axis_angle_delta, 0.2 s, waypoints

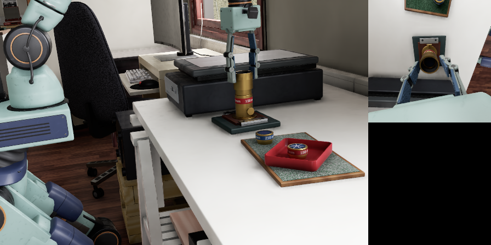R 582 -33 891, 0 0 -100, -97 -23 0, 63. Base. Camera 39 -1205 1110, 28 92 -26, 95 -31 -7

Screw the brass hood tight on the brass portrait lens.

position: 0.0 0.0 0.0; rotation: 0.00 0.00 1.00 26.1
base: 0.0 0.0 0.0
